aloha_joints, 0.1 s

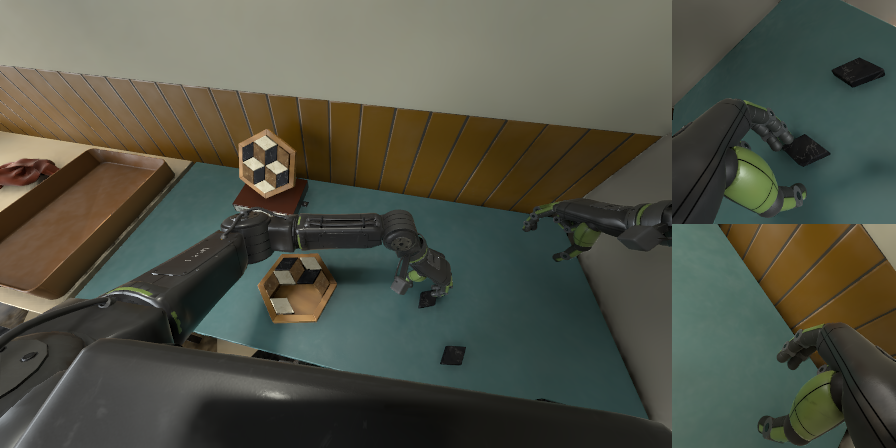R joints 105 97 -106 118 87 -54 1, 396 -403 215, -1 0 -100, 94 35 -1, 61, tips 15 9 124, 24 84 126, 7 85 125, -10 40 66, -21 39 59. L joints 57 2 -83 89 66 -58 -16, 322 -187 65, -1 -1 -100, 13 99 -1, 44, tips 15 -17 125, 24 -76 125, 6 -76 125, -10 -40 66, -21 -39 60. Torso joints 465. Base. Head 7 54. Camera 95 5 623, 58 7 -81, 12 -99 0
[0.987, 0.029, -1.457, 1.560, 1.155, -1.008, -0.271, 0.46, 0.015, -0.017, 0.125, 0.024, -0.076, 0.125, 0.006, -0.076, 0.125, -0.010, -0.040, 0.066, -0.021, -0.039, 0.060, 1.839, 1.688, -1.848, 2.055, 1.525, -0.944, 0.020, 0.63, 0.015, 0.009, 0.124, 0.024, 0.084, 0.126, 0.007, 0.085, 0.125, -0.010, 0.040, 0.066, -0.021, 0.039, 0.059, 0.465, 0.000, 0.000, 0.000, 0.125, 0.949]

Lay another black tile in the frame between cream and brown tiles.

[1.026, -0.083, -1.533, 1.382, 1.261, -0.942, -0.402, 0.46, 0.015, -0.018, 0.124, 0.024, -0.077, 0.125, 0.006, -0.076, 0.125, -0.010, -0.040, 0.065, -0.021, -0.039, 0.060, 1.840, 1.688, -1.847, 2.057, 1.523, -0.945, 0.024, 0.63, 0.015, 0.009, 0.125, 0.024, 0.085, 0.126, 0.007, 0.085, 0.126, -0.010, 0.040, 0.066, -0.021, 0.039, 0.059, 0.465, 0.000, 0.000, 0.000, 0.125, 0.950]
